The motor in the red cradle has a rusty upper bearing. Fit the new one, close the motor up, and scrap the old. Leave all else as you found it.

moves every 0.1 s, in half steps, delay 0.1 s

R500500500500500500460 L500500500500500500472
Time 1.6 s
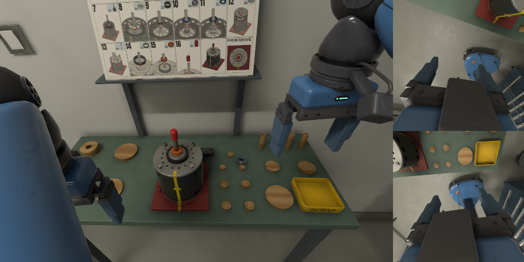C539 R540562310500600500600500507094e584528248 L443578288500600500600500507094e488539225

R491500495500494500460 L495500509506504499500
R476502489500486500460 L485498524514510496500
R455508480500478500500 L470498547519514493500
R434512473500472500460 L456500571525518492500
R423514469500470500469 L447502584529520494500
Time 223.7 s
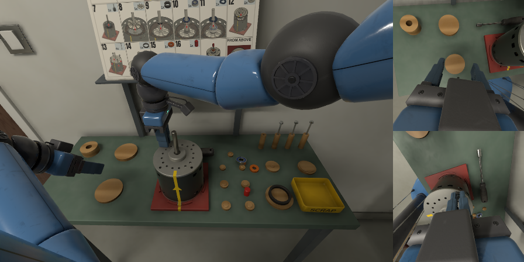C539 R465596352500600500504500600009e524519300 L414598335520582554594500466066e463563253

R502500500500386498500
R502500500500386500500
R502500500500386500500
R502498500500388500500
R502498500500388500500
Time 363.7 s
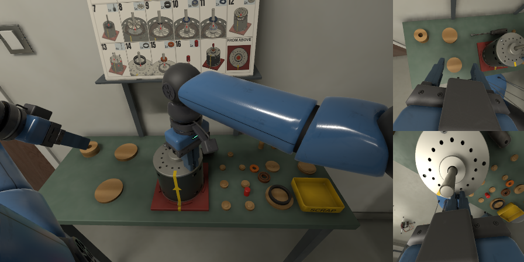C539 R485595330500600500581500559009e546529278 L414574335520582554594500466066e463541253

R502500498500614500500
R502500498500614500500
R502500498500612500500
R502500498500612500500
R502500498500614500500
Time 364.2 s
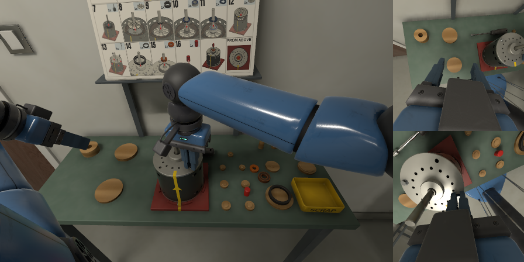C539 R486595330500600500590500456009e546529279 L414574335520582554594500466066e463541253

R500500498500614500500
R500500498500614500500
R500500498500612500500
R500500498500612500500
R500500498502606500514
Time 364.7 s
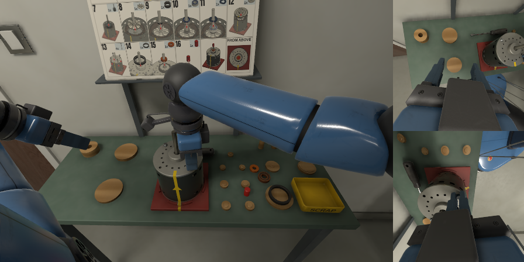C539 R486595330500600500502500400009e546529279 L414574335520582554594500466066e463541253

R500500500502566500509
R500500500500522500500
hold
R500500500500492500500
R500500500500452500500
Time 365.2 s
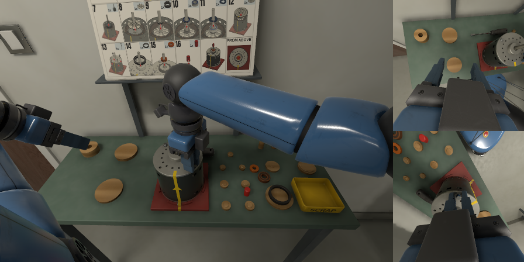C539 R486596330500600500453500412018e546529278 L414574335520582554594500466066e463541253

R500498500500408500500
R500498500500390500500
R500500500500388500500
R500500500500386500500
R500500500500386500500
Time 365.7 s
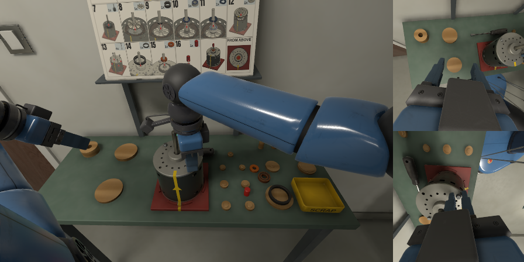C539 R486595330500600500520500402018e546529278 L414574335520582554594500466066e463541253

R502500500500386500500
R502500500500386500500
R500498500500388500500
R500498498500388500500
R500500498500386498500
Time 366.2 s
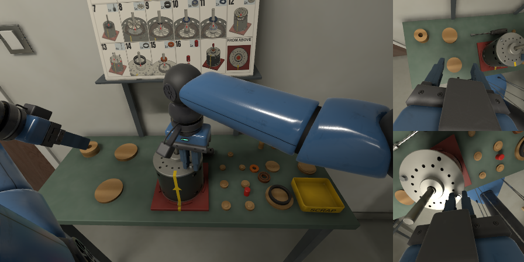C539 R486596330500600500596500473018e547529278 L414574335520582554594500466066e463541253

R500500500500386498500
R500500500500388500500
R500500500500388500500
R500500500500386500500
R500498500500386500500
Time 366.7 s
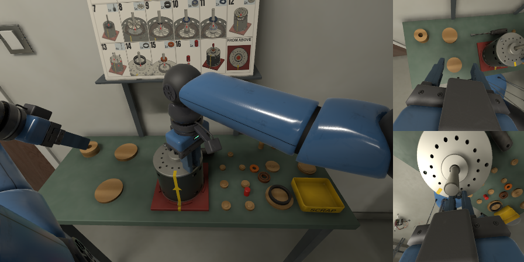C539 R486596330500600500561500580018e547529278 L414574335520582554594500466066e463541253

R502500500500388500500
R502500500500386498500
R500500500500386498500
R498498500500388500500
R500498500500388500500
